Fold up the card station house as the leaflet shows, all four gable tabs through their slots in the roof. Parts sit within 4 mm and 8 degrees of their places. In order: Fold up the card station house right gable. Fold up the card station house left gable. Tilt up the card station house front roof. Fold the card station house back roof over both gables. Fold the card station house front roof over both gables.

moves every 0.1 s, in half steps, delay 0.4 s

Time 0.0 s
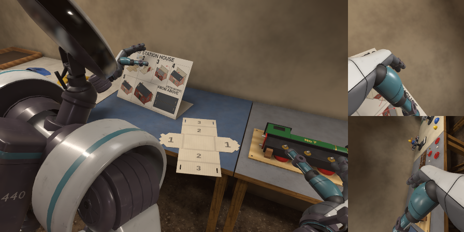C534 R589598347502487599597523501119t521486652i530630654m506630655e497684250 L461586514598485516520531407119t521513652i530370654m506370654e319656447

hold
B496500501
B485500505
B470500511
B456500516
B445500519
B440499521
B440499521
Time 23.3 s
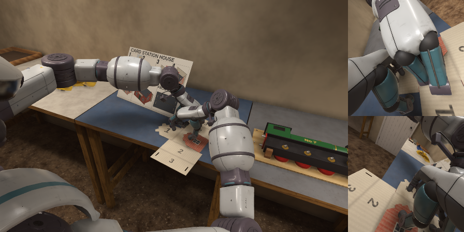C534 R509649437482598510414479547039t522517645i522599646m508554593e543649323 L519652460495599516403491521040t522483645i522401646m508446593e385586456

R558478470484526482500
R554490472486522483500
R551496475489518486500
R544508476 Li499491502
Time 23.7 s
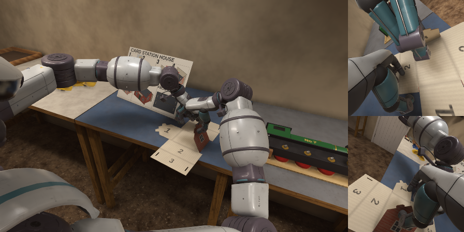C534 R519634431486599509418483554039t522517645i522599646m508554593e549641319 L519652460495599516403491521040t522483645i522400646m508446593e385586456

R538512479
R531514483499500499500
R524512487 Li499492501
R514508494
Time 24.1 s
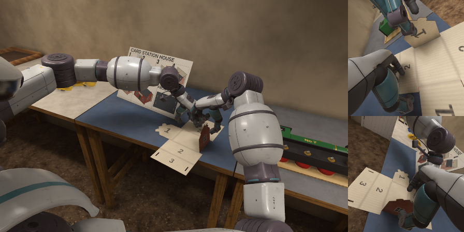C534 R531631424499600501427498568039t522517645i522599646m508554593e554634313 L519652460495599516403491521040t522483645i522400646m508446593e385586456

hold
hold
hold
R506502500
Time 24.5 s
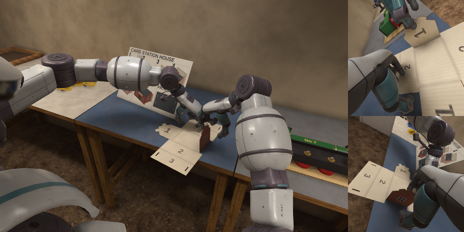C534 R537633420500600500428500569039t522517645i522599646m508554593e556634308 L519652460495599516403492521040t522483645i522400647m508446593e385586456

R507502499
R507502499
hold
R500502503
R497502506
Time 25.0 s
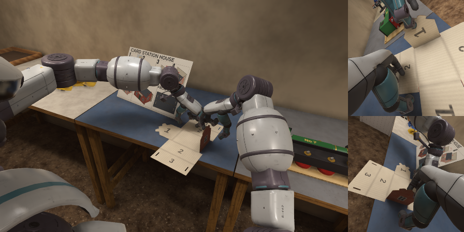C534 R538633419500600500428500569039t522517645i522599646m508554593e556634308 L519652460495599516403492521040t522483645i522400647m508446593e385586456

hold
hold
hold
R504504499
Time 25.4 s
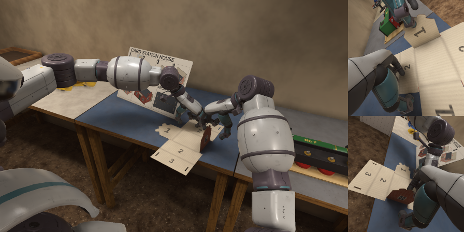C534 R538633419500600500428500569039t522517645i522599646m508554593e556634308 L519652460495599516403492521040t522483645i522401647m508446593e385586456

R508504497
hold
hold
R500502503
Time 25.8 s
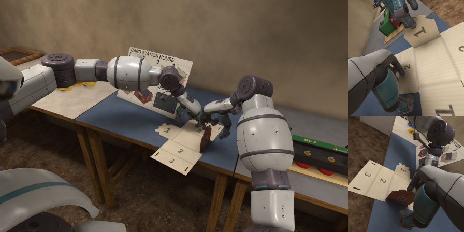C534 R538633420500600500428500569039t522517645i522599646m508554593e556634308 L519652460495599516403492521040t522483645i522400647m508446593e385586456

R497502506
hold
Li499493501
hold
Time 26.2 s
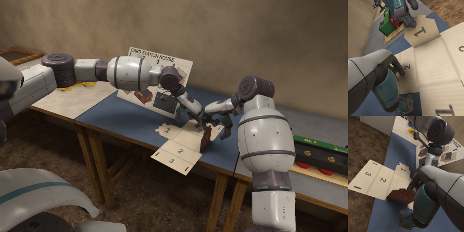C534 R539633419500600500428500569039t522517645i522599646m508554593e556634308 L519652460495599516403492521040t522483645i522400647m508446593e385586456

hold
R508496534499494499500 L496492501500500503500
R516492569497486497500 L489468503499500501500e486480503
R526494590494482494500 L476458504496500496500i500500499e465480507
R534502588494480492500 L460462503493498490500i501505499e442490510
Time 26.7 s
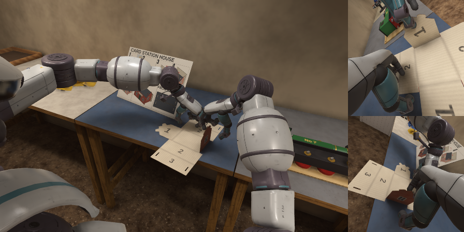C534 R538633419500600500428500569039t522517645i522599646m508554593e556634308 L519652460495599516403492521040t522483645i522401646m508446593e385586456

R530520575496480493500 L445474499490496484500i501506499e419508513
R521544561496482493500 L435482497487496482500e404520511
R511570545497484492500 L429492497486496480500e398530508
R504576533499486493500 L429492500486496480500i500501500e395528503
